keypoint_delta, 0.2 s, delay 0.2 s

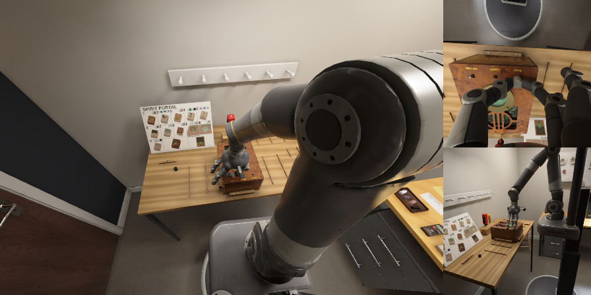R 54 650 375, -2 100 -1, -99 -2 -15, 13, tips 0 -19 174, 30 95 176, 0 17 177, -30 94 176. Base. Head -5 50. Camera 823, 0 77 64, 100 0 0

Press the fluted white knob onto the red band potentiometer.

R499509501489500497514500501t500536479i500500500m500447462r500500500 B500500500 E500500
